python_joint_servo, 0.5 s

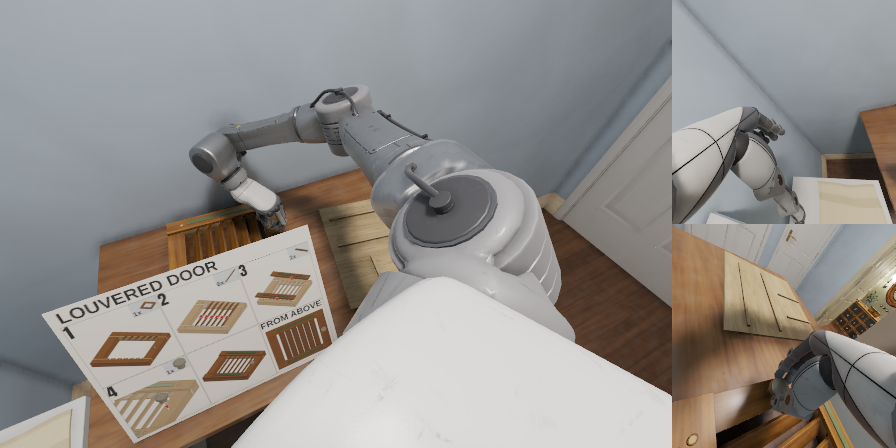R joints 58 53 -74 61 -90 105 6, 552 -386 68, 0 0 -100, -98 -22 0, 23, tips 15 28 134, 25 67 136, 7 68 135, -11 46 60. L joints 82 79 -38 119 86 -98 58, 582 304 578, 0 0 -100, -100 0 0, 104, tips 9 10 133, 25 -112 135, 6 -113 135, -11 -113 131. Torso joints 876. Base. Head -54 50. Camera 102 -63 691, 38 -52 -77, -81 -59 0
right.servo_j([1.009, 0.930, -1.287, 1.071, -1.578, 1.833, 0.108])
right.gripper.move(0.023)
right.move_thumb(0.015, 0.028, 0.134)
right.move_index(0.025, 0.067, 0.136)
right.move_middle(0.007, 0.068, 0.135)
right.move_ring(-0.011, 0.046, 0.060)
left.servo_j([1.435, 1.381, -0.659, 2.078, 1.505, -1.704, 1.016])
left.gripper.move(0.104)
left.move_thumb(0.009, 0.010, 0.133)
left.move_index(0.025, -0.112, 0.135)
left.move_middle(0.006, -0.113, 0.135)
left.move_ring(-0.011, -0.113, 0.131)
torso.move(0.876)
base.move(0.000, 0.000, 0.000)
head.move(-0.941, 0.870)

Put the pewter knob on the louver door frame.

right.servo_j([1.015, 0.921, -1.293, 1.065, -1.587, 1.834, 0.090])
right.gripper.move(0.022)
right.move_thumb(0.015, 0.027, 0.134)
right.move_index(0.025, 0.068, 0.136)
right.move_middle(0.007, 0.069, 0.135)
right.move_ring(-0.011, 0.045, 0.061)
left.servo_j([1.434, 1.380, -0.660, 2.076, 1.504, -1.704, 1.015])
head.move(-0.939, 0.869)
